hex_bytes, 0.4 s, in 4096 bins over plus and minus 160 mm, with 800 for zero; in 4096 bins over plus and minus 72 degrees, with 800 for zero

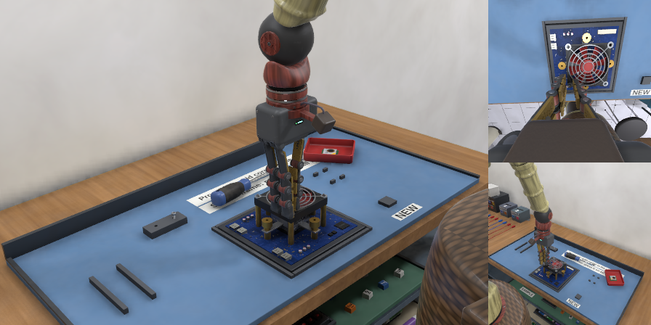R 52 492 863, 0 100 0, 75 0 66, 16. Camera 596, -2 43 90, 100 4 0

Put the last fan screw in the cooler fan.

963756741800800800E16
